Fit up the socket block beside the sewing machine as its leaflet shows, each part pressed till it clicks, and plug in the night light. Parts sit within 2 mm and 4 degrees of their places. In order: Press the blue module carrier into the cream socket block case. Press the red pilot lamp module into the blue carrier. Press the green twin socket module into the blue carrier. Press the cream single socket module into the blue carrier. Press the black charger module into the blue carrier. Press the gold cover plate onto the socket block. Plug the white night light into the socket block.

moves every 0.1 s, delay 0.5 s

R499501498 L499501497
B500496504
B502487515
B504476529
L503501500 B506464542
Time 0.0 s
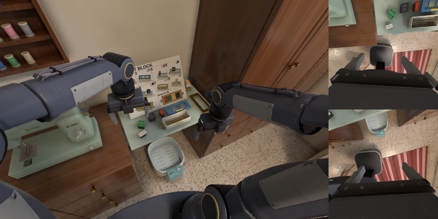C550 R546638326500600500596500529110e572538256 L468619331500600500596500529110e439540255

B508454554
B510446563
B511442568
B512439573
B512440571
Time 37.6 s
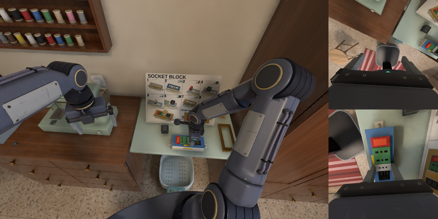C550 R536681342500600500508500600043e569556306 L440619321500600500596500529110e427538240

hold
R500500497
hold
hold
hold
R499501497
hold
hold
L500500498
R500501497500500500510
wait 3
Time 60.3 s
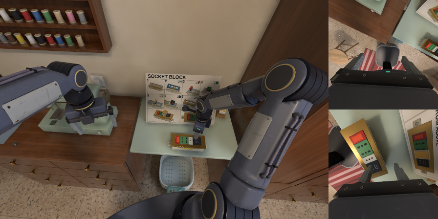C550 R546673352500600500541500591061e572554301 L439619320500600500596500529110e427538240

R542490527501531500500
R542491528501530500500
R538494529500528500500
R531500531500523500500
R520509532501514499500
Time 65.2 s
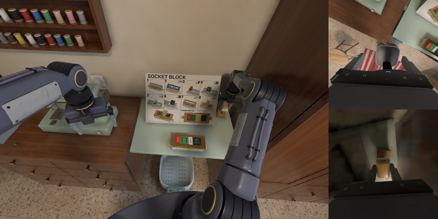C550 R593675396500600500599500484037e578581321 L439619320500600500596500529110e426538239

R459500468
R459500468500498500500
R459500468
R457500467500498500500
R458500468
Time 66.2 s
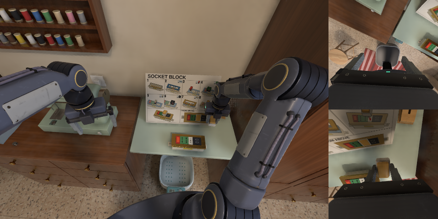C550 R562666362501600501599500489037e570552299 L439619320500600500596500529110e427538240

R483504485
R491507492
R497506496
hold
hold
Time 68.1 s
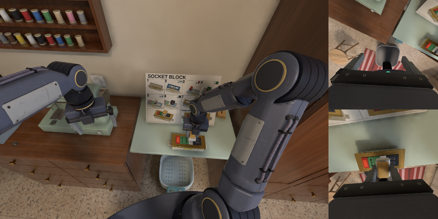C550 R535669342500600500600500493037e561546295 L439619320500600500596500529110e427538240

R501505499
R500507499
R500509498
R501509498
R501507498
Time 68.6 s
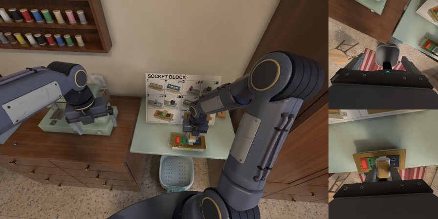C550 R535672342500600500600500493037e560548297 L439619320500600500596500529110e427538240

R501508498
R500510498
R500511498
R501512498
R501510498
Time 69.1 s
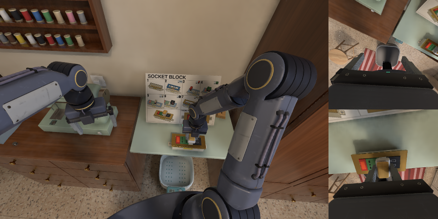C550 R535674342500600500600500494037e559549299 L439619321500600500596500529110e427538240

hold
hold
R501506498
R501503498
R500501498
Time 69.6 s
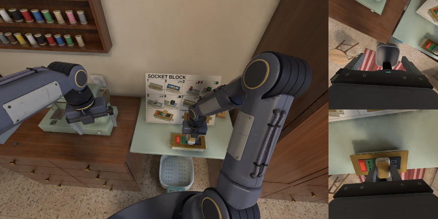C550 R535676343500600501600500494037e558549301 L439619321500600500596500529110e427538240

R500499498
hold
hold
R500499498500500500510
hold
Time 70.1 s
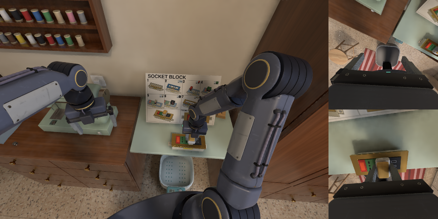C550 R535675342500600500600500494037e558549301 L439619321500600500596500529110e427538240

hold
hold
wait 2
R501496499
R501488498
R501478495
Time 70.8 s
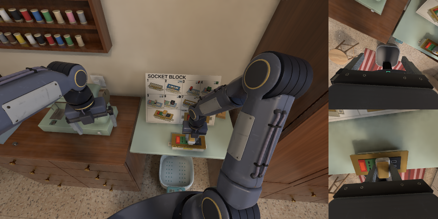C550 R535675342500600500600500494042e558549300 L439619320500600500596500529110e427538239

R500470490
R499465482500500500515
R498464473
R499467470
R499471472
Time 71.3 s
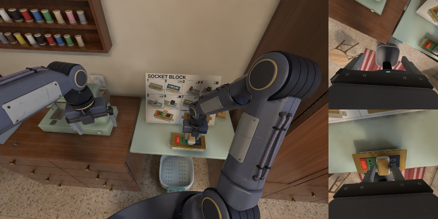C550 R535671342500600500600500494047e559548298 L439619320500600500596500529110e427538239

R498478478
R499485484
R500492490
R500496495
hold
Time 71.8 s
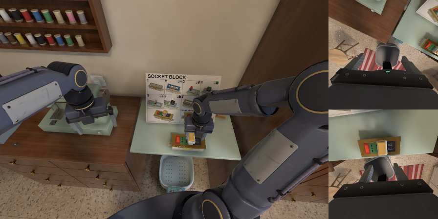C550 R535653330500600501600500494062e566540278 L439619320500600500596500529110e427538240

hold
hold
hold
hold
hold
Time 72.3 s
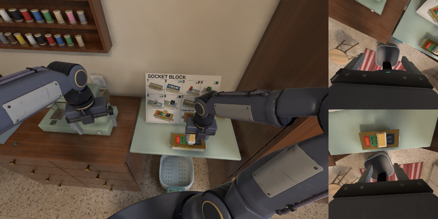C550 R534647325500600500600500494062e570539267 L439619321500600500596500529110e427538240

hold
hold
hold
hold
hold
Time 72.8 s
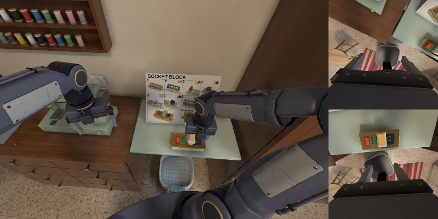C550 R534647325500600500600500494062e570539267 L439619321500600500596500529110e427538240

hold
hold
hold
hold
hold
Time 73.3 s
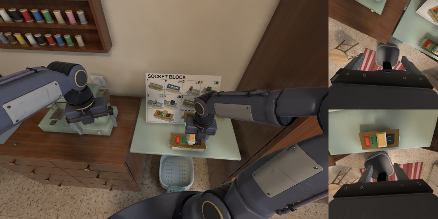C550 R534647325500600500600500494062e570539267 L439619321500600500596500529110e427538240

done
